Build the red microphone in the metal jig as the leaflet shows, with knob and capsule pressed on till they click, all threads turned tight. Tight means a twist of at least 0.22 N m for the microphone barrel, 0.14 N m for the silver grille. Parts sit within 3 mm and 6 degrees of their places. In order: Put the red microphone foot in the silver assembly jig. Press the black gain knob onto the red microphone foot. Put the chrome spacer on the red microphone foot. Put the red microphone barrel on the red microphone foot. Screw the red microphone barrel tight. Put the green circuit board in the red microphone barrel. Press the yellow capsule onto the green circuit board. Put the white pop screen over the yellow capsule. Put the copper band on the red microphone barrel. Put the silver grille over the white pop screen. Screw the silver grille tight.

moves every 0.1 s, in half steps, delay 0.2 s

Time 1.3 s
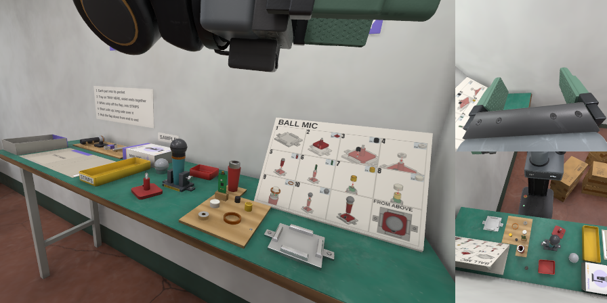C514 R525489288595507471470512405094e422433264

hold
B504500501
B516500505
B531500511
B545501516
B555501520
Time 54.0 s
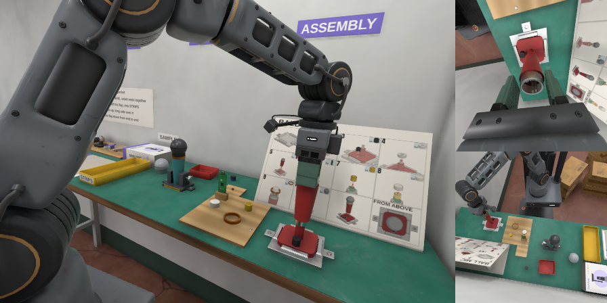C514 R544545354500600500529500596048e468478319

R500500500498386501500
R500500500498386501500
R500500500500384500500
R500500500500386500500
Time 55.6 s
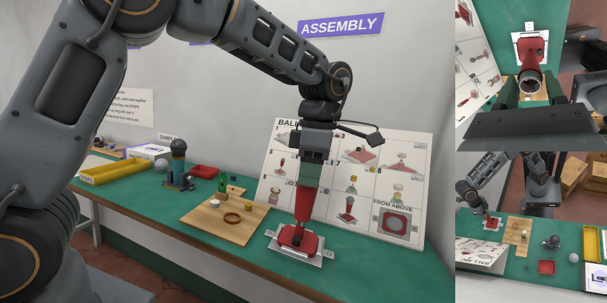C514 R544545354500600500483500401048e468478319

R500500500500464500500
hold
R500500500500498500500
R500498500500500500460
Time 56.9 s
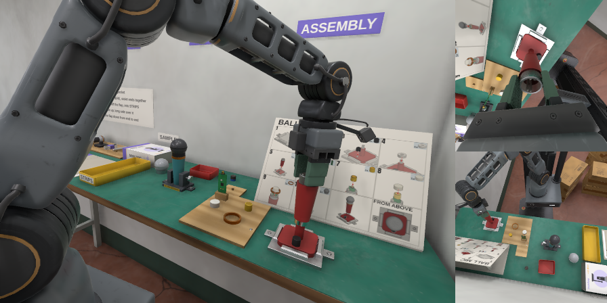C514 R544545354500600500515500401037e468478319

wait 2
R500500500500522500500
R500500500500550500500
R500500500501580502500
R500500500503600501500
R500500500502610499500
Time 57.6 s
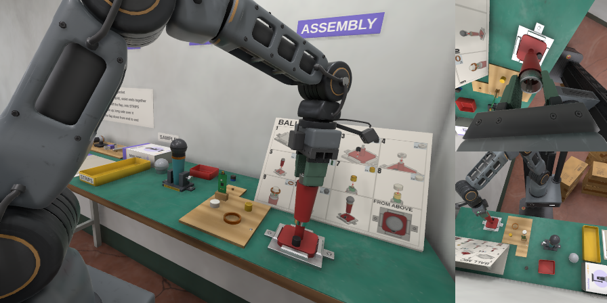C514 R544545354500600500499500400037e468478319

R500500500502614499500
R500500500503616501500
R500500500503616501500
R500502500503616501500
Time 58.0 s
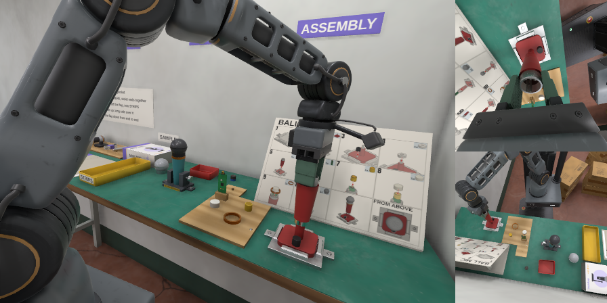C514 R544545354500600500424500435037e468478319

R500502500501616502500
R500502500500614500500
R500502500500614500500
R500502500502614499500
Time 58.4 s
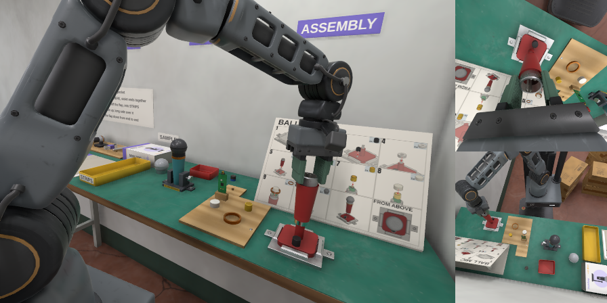C514 R544545354500600500401500512037e468478319

R500502500502614499500
R500502500502614499500
R500502500500614500500
R500502500500614500500
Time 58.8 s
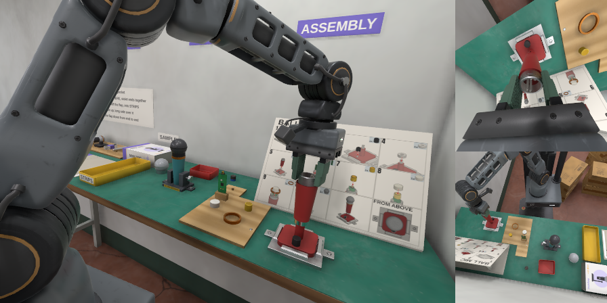C514 R544545354500600500441500581037e468478319

R500502500500616500500
R497502499502614499500
R497502499502614499500
R500502500500616500500
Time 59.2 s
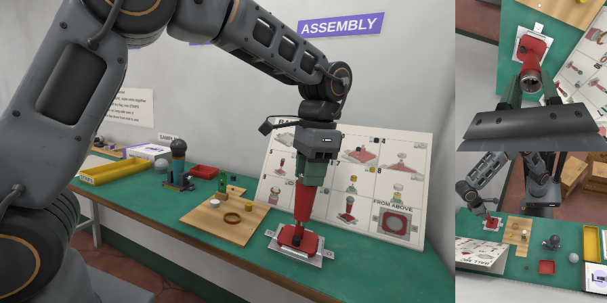C514 R544545354500600500518500598037e468478319

R500502500501614502500
R500502500500616500500
R498502501502616499500
R498502501500614500500
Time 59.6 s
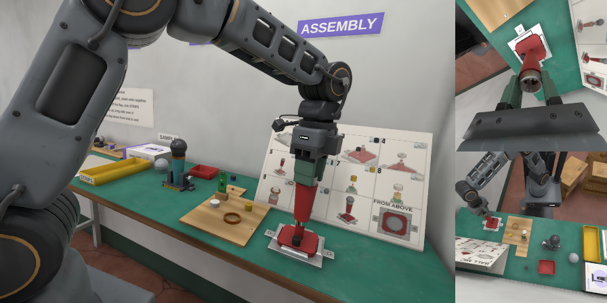C514 R544545354500600500584500554037e468478319

R500502500500614500500
R500502500500616500500
R500502500500612500511
R500500500500592500500
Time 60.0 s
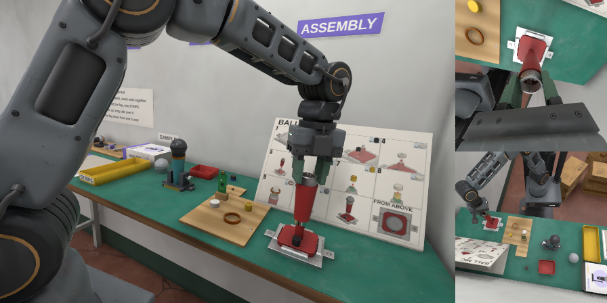C514 R544546354500600500597500476037e468478319

R500500500500566500500
R500500500500538500500
R500500500500510500500
R500500500500478500500
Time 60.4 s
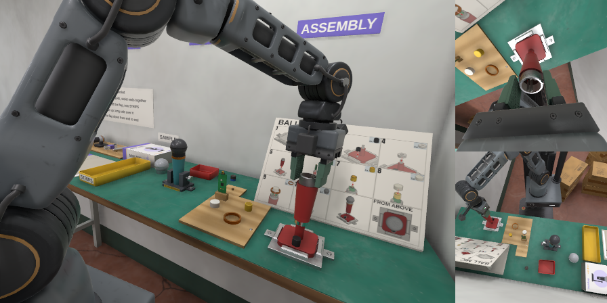C514 R544546354500600500567500425048e468478319

R500500500500452500500
R500500500500422500500
R500500500500400500500
R500500500499390498500
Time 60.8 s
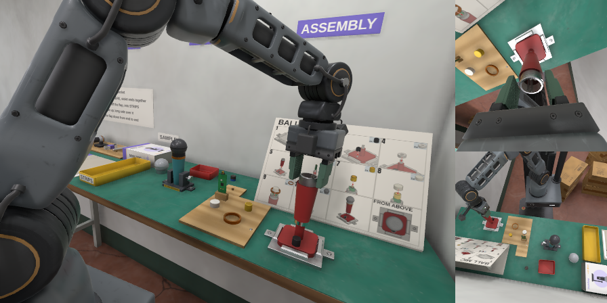C514 R544546354500600500580500441048e468478319

R500500500499386498500
R500500500498386501500
R500500500498384501500
R500500500500384500500
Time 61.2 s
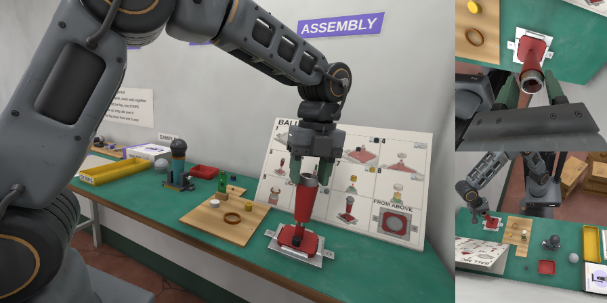C514 R544546354500600500599500515048e468478319

R500498500500384500500
R500500500499384498500
R501500502499384498500
R500500500498386501500
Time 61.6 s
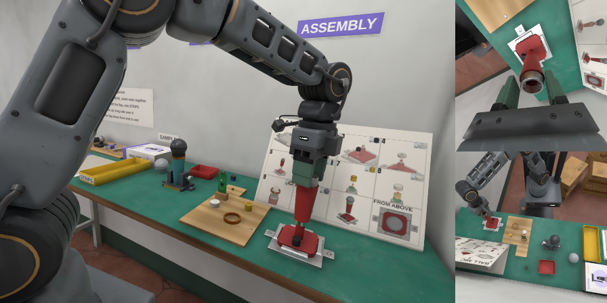C514 R544546354500600500556500583048e468478319

R500500500498386501500
R500500500500386500500
R500500500500386500500
R500500500499386498500
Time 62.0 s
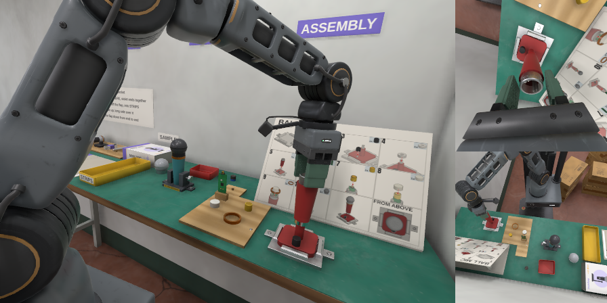C514 R544546354500600500488500599048e468478319

R500500500497386499500
R498498501497386499500
R500500500500386500500
R500500500500384500500
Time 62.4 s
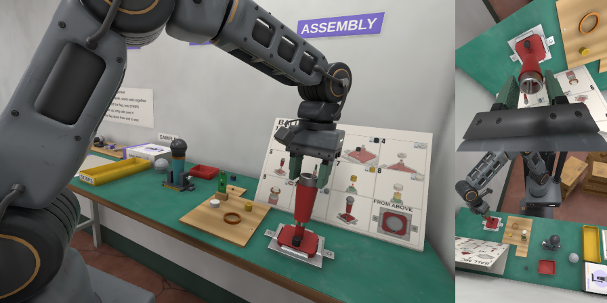C514 R544546354500600500414500550048e468478319

R500500500500384500500
R500500500497384499500
R500500500497386499500
R500500500500386500500
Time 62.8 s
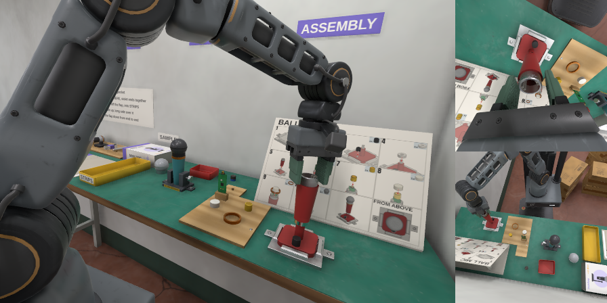C514 R544546354500600501402500481048e468478319

R500500500500386500500
R500500500500384500500
R500500500497388499500
R500500500499408498500
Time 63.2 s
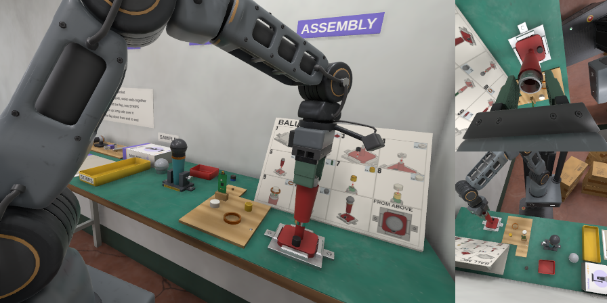C514 R544546354500600500447500415048e468478319

R500500500500432500500
R500500500500464500500
hold
hold
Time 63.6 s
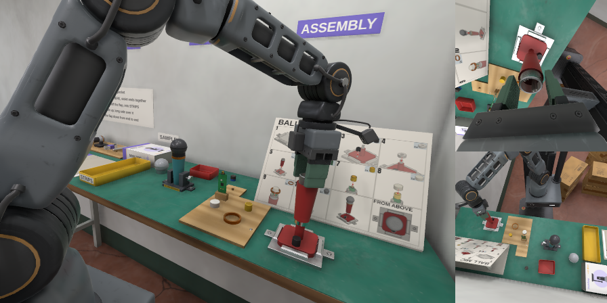C514 R544546354500600500514500401048e468478319

R500500500500500500460
R500500500500500500460
R500500500500500500460
hold
R500500500500500500461
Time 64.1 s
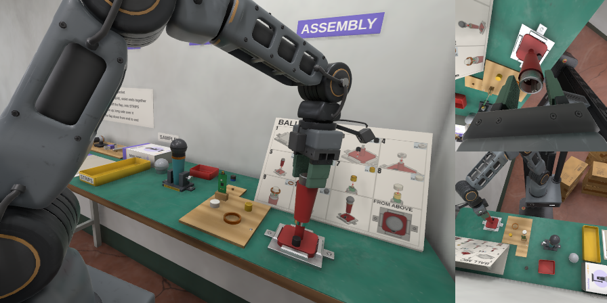C514 R544546354500600500516500401043e468478319

hold
hold
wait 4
R500500500500522500500
R500500500500546500500
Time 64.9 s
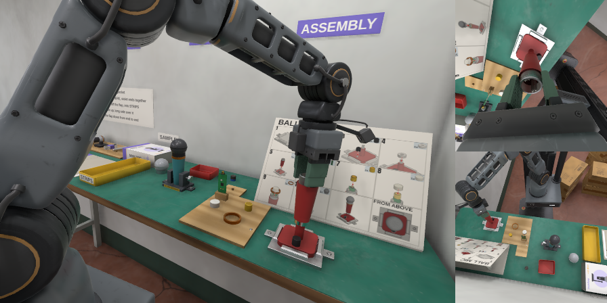C514 R544546354500600500516500401037e468478319

R500500500501574502500
R500500500501594502500
R500500500501604502500
R500500500500604500500
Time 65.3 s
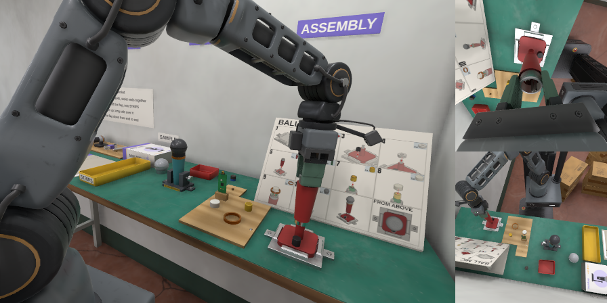C514 R544546354500600500468500405037e468478319

R500500500502606499500
R499502498503606501500
R499502498503608501500
R500502500501606502500
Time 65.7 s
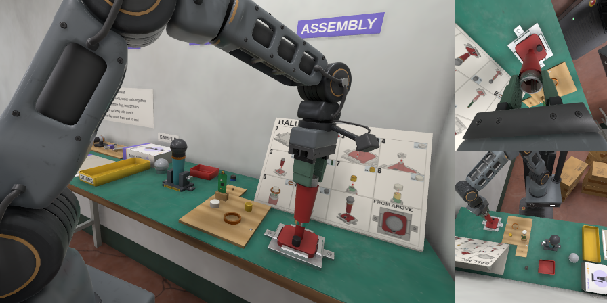C514 R544546354500600500412500452037e468478319

R500502500501606502500
R500502500500606500500
R498502501502608499500
R498504501502606499500
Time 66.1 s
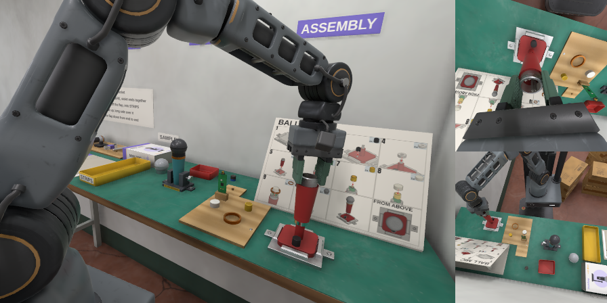C514 R544546354500600500403500526037e468478319

R500504500502606499500
R500504500503606501500
R500504500503606501500
R500504500500602500500
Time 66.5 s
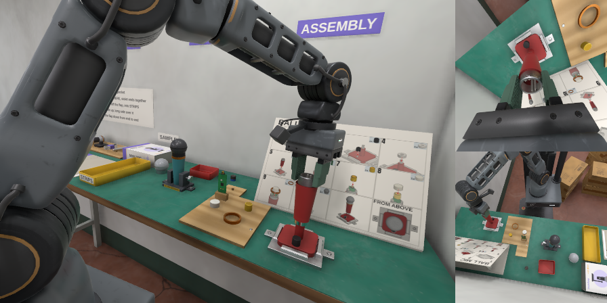C514 R544546354500600500448500585037e468478319

R498504501500586500500
R498504501500566500500
R498504501502546499500
R500504500500534500500
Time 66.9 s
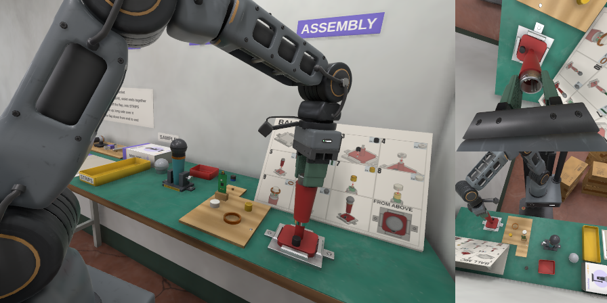C514 R544546354500600500507500600037e468478319

R500504500500528500500
R500504500500526500500
R498504501502526499500
R498504501502528499500
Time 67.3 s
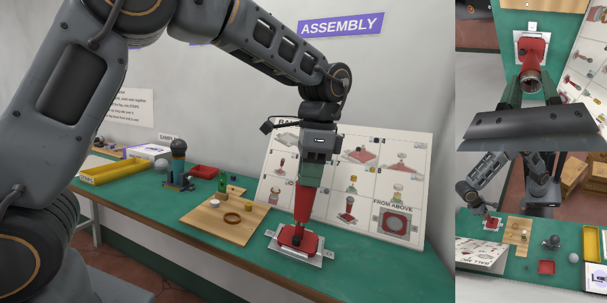C514 R544546354500600500529500596037e468478319

R498504501500528500500
R500504500500526500500
R500504500500526500500
R500504500502528499500
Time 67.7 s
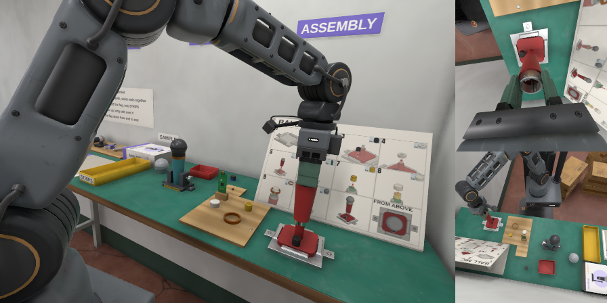C514 R544546354500600499547500588037e468478319

R500504500500530500500
R500504500500530500500
R500500500500500500500
hold
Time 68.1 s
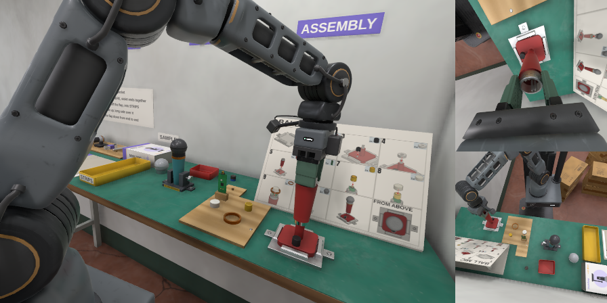C514 R544546354500600500562500578037e468478319

hold
hold
hold
R500500500500498500514
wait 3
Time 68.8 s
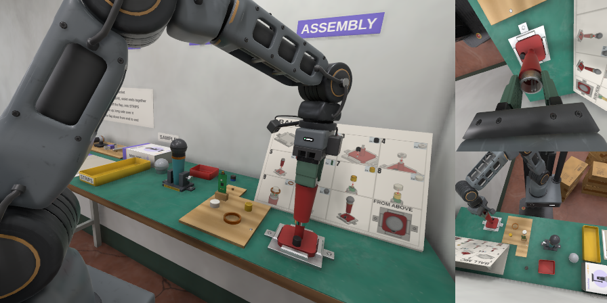C514 R544546354500600500559500581037e468478319

hold
hold
R498480501
R497462503
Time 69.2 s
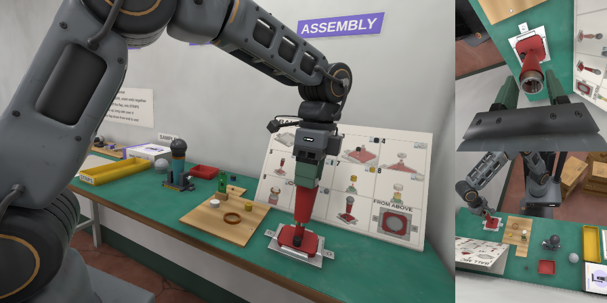C514 R544546354500600500558500581051e468478319

R492456512498492496500
R484466523499480492500
R472484539496464486500
R461498550496450482500
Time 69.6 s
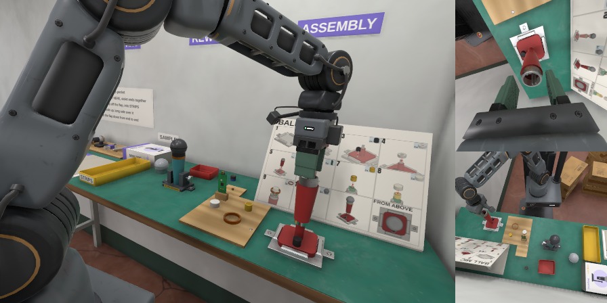C514 R543539356502600499555500583051e466477319

R457508561495442480500
R454510563497440479500
R452512563497440479500
R452514563495440480500
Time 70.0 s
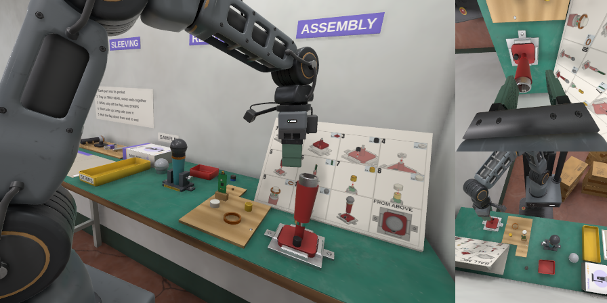C514 R536538365513599499527497596051e459475319

R448516565496440482500
R447518563497440488500
R442522561498438496500
R438526563498438501500
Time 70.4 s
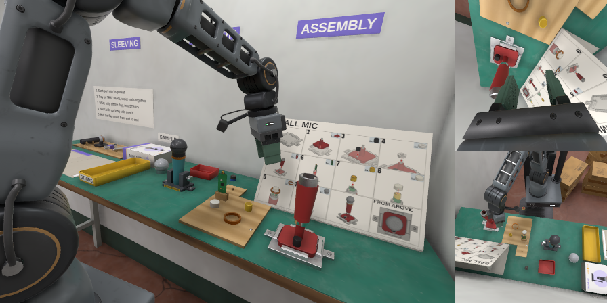C514 R525542380527596506478500598051e451473319

R437530564497438503500
R436530562497438503500
R438530557498440505500
R444528551500444504500
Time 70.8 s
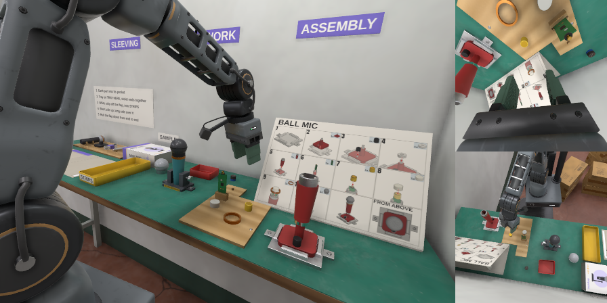C514 R512547392522596515438501579051e450473322

R458524539499456503500
R472522526499470503500
R484522514501484502500
R493526508500494500500
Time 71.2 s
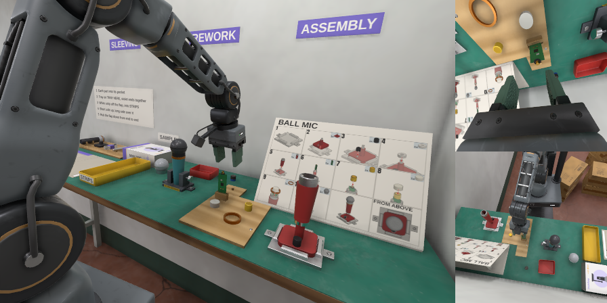C514 R501553402513597521414500552051e451474325

R497518503
hold
hold
hold
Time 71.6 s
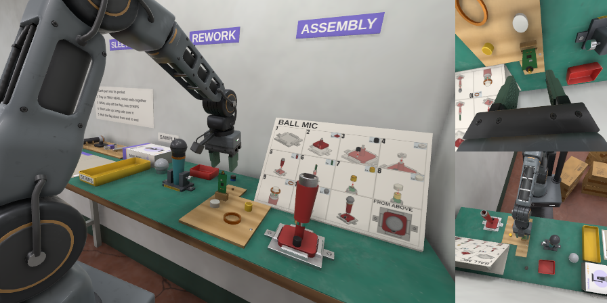C514 R500557403512597521412500547051e452475327

hold
R500514500
R500530500500500500472
R500534500
R500526500
R500514500
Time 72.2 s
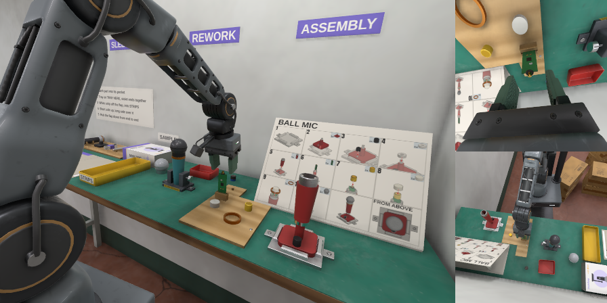C514 R500561403512597521412500547051e453475328

hold
hold
hold
hold
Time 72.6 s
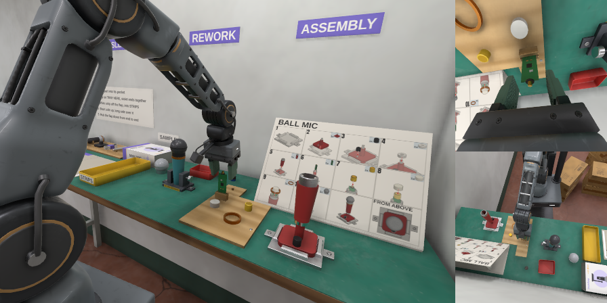C514 R500563403512597521412500547048e453476329

hold
hold
hold
R500482500
